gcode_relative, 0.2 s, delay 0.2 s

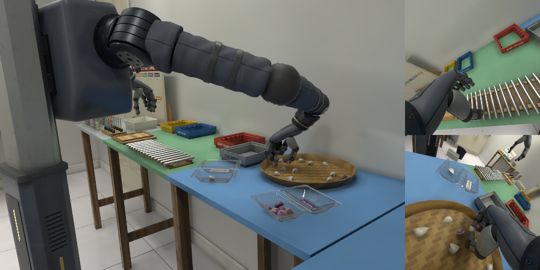R 520 -339 24, 0 0 -100, -26 97 0, 4, tips 18 33 106, 19 60 108, 6 43 68, -10 40 61, -20 39 55. L 420 220 185, 0 0 -100, -100 0 0, 60, tips 15 -10 124, 21 -84 125, 4 -84 125, -12 -85 122, -27 -87 109. Camera -387 -807 352, 73 65 -22, 66 -75 -5

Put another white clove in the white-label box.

T1 G91 G1 X-34.9 Y25.0 Z8.1 A0.0 B0.3 C-1.3 S0.2
T2 G91 G1 X-0.1 Y0.1 Z0.0
